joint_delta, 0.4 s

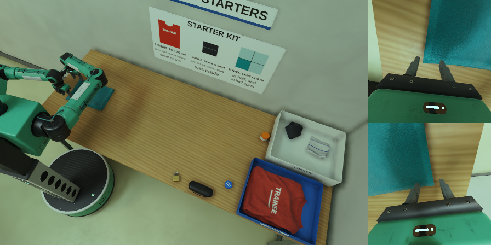R joints 83 6 -100 73 86 -77 -108, 625 53 870, 0 0 -100, 7 100 0, 53. L joints 64 29 -83 114 67 -93 79, 463 57 868, 0 -1 -100, -8 -100 1, 53. Torso joints 655. Base. Camera -299 -999 2303, 47 10 -88, 26 -97 3

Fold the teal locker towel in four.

R482480475457497512483500 L470510490483471544478500 B500500500
